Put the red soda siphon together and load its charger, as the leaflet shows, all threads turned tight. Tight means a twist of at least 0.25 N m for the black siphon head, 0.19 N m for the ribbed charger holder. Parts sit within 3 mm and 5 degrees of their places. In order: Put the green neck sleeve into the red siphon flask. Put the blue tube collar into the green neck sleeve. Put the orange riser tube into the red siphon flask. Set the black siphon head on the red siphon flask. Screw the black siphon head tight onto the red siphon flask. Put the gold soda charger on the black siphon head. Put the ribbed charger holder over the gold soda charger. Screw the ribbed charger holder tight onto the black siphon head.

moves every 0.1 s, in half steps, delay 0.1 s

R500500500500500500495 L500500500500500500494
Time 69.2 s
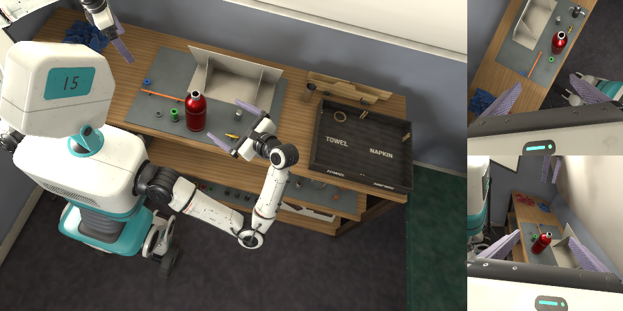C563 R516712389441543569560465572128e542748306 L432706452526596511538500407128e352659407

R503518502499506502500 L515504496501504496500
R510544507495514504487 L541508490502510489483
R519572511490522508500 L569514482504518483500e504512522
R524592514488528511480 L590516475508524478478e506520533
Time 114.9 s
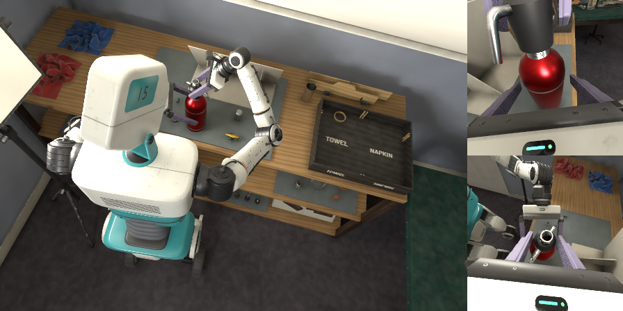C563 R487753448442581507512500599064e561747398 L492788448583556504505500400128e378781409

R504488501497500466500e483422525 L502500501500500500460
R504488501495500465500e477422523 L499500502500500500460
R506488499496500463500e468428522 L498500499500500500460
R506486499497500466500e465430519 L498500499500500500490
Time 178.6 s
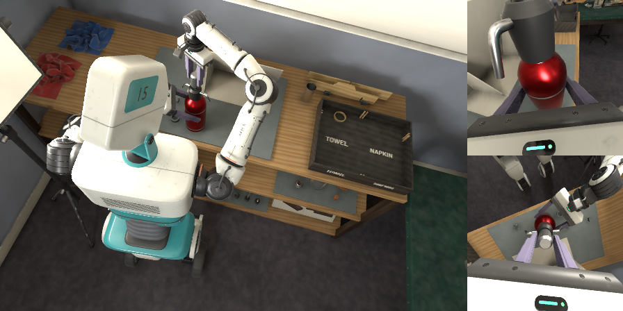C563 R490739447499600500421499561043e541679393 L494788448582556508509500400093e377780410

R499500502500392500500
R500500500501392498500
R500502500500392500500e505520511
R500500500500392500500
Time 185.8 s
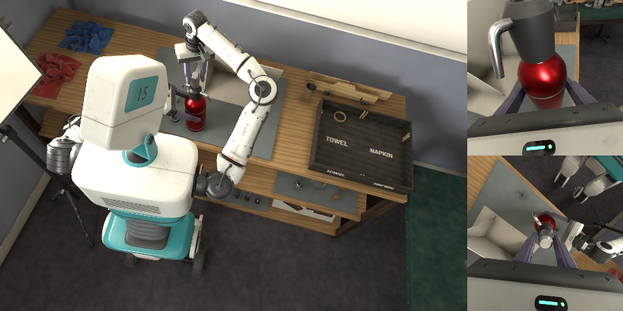C563 R490739448499600500409499459043e544685397 L494788448582556508509500400093e377779410

R500502500500396500500e500516510
R502500501500396500500
R500500500500396500500
R500500500500396500500e500516510
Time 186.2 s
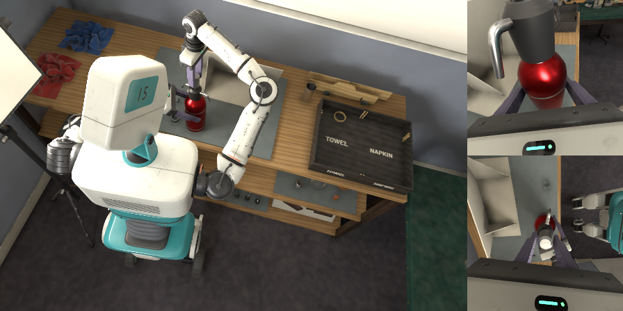C563 R490739447499600500466500406043e545689399 L493788448582556508509500400093e377780410

R499500502500394500500
R500500500501394498500e499512509
R500502500501396498500e501498498
R500500500500396500500e499496497
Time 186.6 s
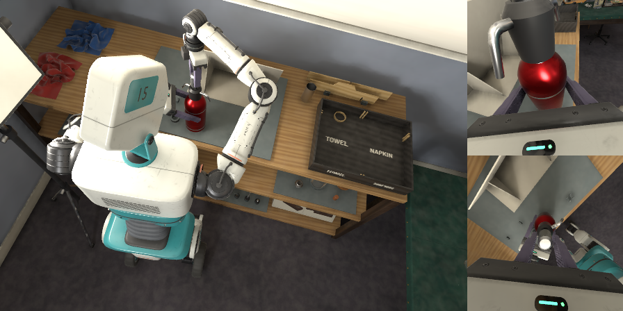C563 R490739447500600500544500410043e545693401 L494788448582556508509500400093e377780410

R500500500500394500500
R501500503500394500500e500498500
R502502501500396500500e499492497
R500500500500404500500
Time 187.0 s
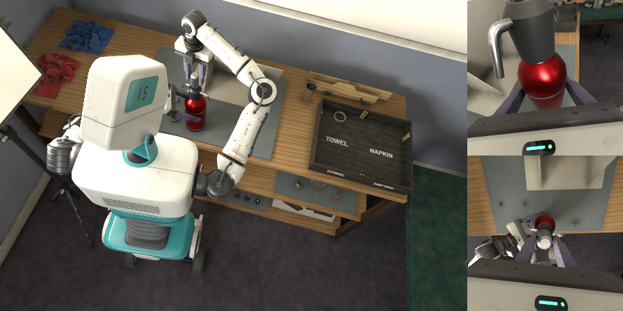C563 R490739448501600500595499469043e545693401 L494788448582556508509500400093e377779410

R500500500500440500500
R500500500500478500500
hold
R499500502500500500460
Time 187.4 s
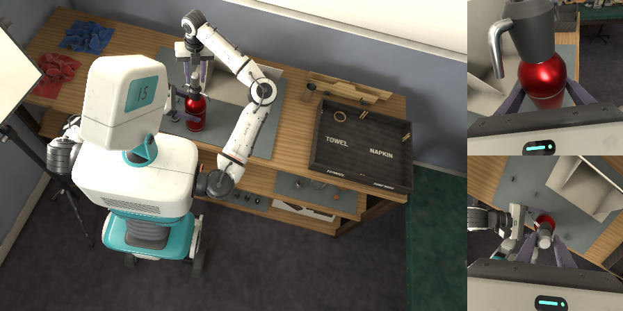C563 R490739447501600500599499515043e545694402 L493788448582556508509500400093e377780410

R499500502500502500460
R500500500500502500460
R502500501500500500460
R502500501500500500490
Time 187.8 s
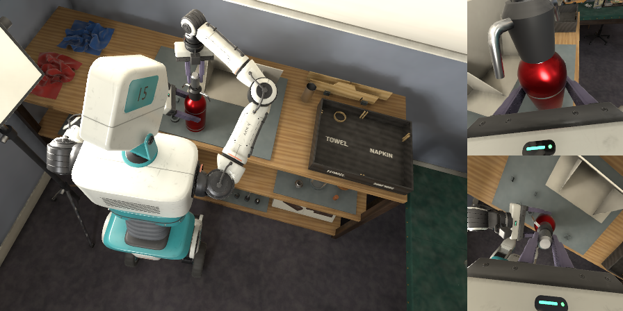C563 R490739447501600500599499515033e545694402 L494788448582556508509500400093e377780410

R500500500500500500490
R500500500500500500490
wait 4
R502500501500542500500e502490494
R502500501500584500500
R500500500500600500500e500484490
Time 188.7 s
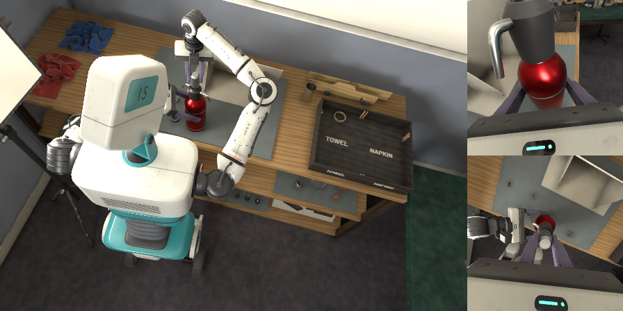C563 R490739448500600500600500493033e545693401 L494788448582556508509500400093e377779410

R500500500500600500500
R500500500500600500500e498482489
R500500500500600500500
R500500500500600500500
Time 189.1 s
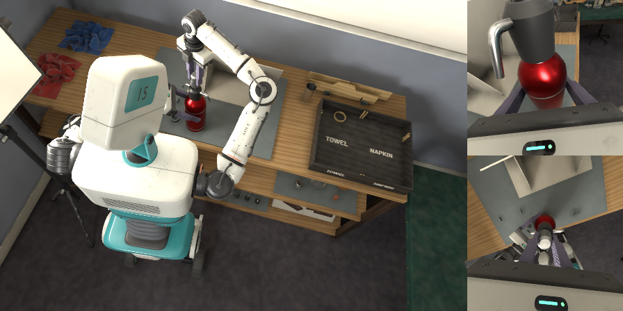C563 R490739447500600500567500426033e544690399 L494788448582556508509500400093e377780410

R500500500500600500500e498480489
R500500500500600500500
R500500500500598500500e495480489
R499500502500598500500
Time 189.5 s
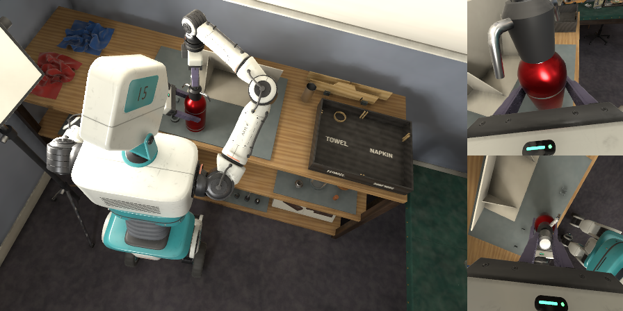C563 R490739447500600500498500400033e544686397 L494788448582556508509500400093e377779410

R499500502500600500500e492480487
R499500502500600500500
R500500500500600500500e493480485
R501500503500600500500
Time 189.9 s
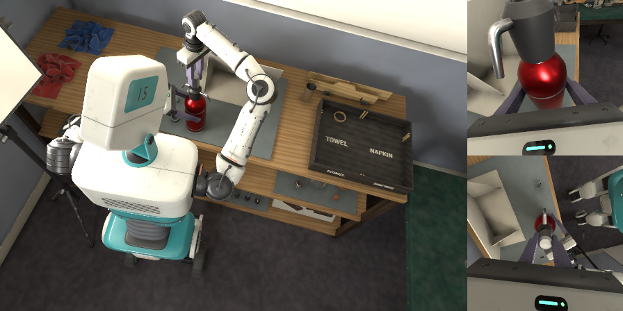C563 R490739447500600500430499429033e542682395 L493788448582556508509500400093e377779410

R501500503500600500500e490478486
R501500503500600500500
R500500500500600500500e489478485
R500500500500600500500
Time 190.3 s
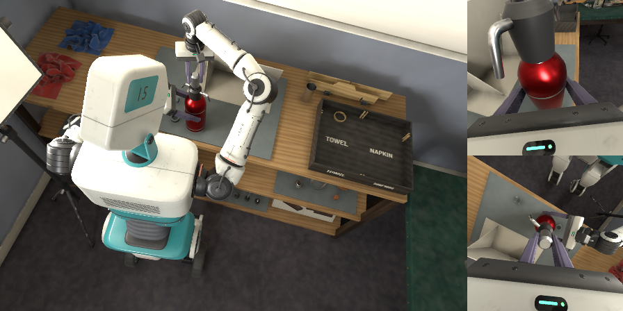C563 R490739447499600500400499497033e540677392 L494788448582556508509500400093e377779410

R502500501500592500500
R501500503500558500500
hold
hold
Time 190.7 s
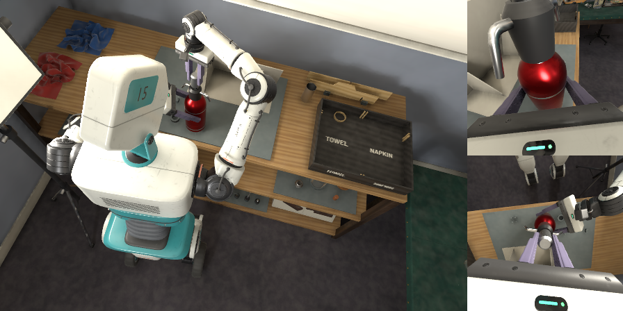C563 R490739447500600500413500549033e538674390 L494788448582556508509500400093e377779410

hold
R502500501500516500500
R502500501500530500500e503502499
R500500500500536500500e507506505
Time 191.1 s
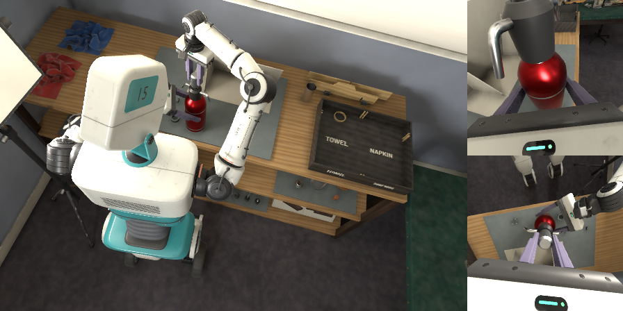C563 R490739448500600500417500555033e538674390 L494788448582556508509500400093e377779410

R502500501500536500500
R502500501500536500500
R502500501500536500500
R500500500500536500500e498500499
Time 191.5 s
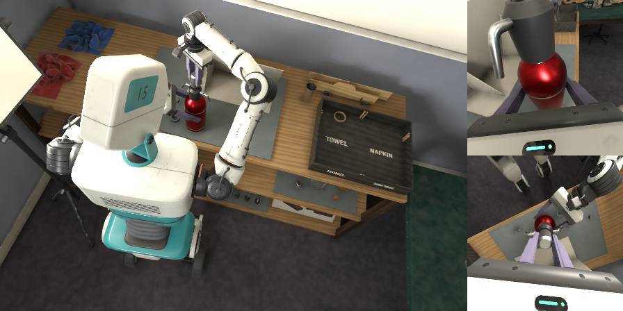C563 R490739447500600500434500575033e539674390 L494788448582556507509500400093e377779410

R500500500500538500500e502506504
R500500500500538500500
R500500500500536500500
R500500500500534500500
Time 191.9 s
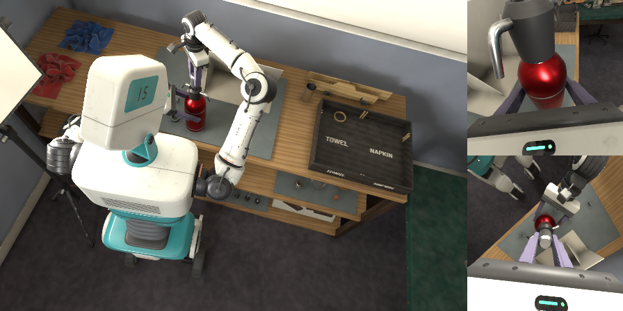C563 R490739447500600500457500590033e538674390 L493788448582556507509500400093e377779410

R500500500500534500500
R500500500500524500500e502502501
hold
hold
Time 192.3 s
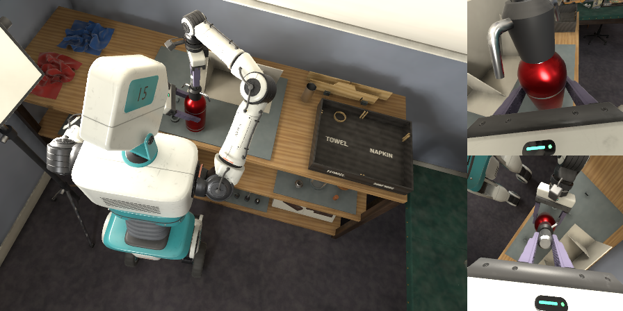C563 R490739447500600500474500597033e538674390 L493788448582556507509500400093e377779410

R499500502500516500500
R499500502500526500500
R500500500502520501500
hold
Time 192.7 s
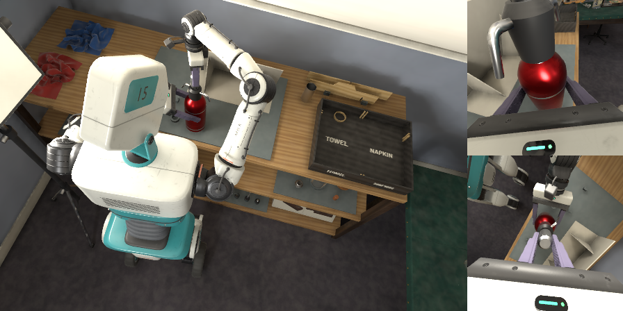C563 R490739447500600500485500599034e538674390 L493788448582556507509500400093e377779410

hold
hold
R499500502500514500500e502504504
R499500502500526500500
R502500501500520500500e507506505
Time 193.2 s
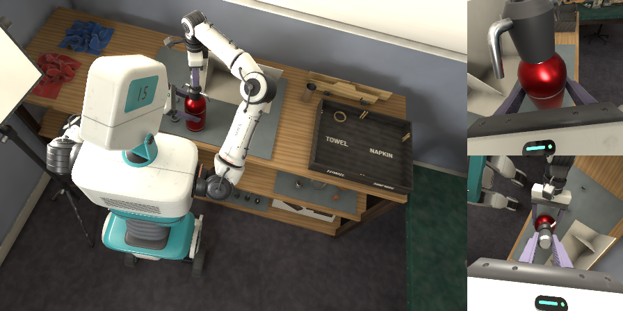C563 R490739447500600500490500599034e538674390 L493788448582556507509500400093e377779410

hold
hold
hold
R502500501500514500500
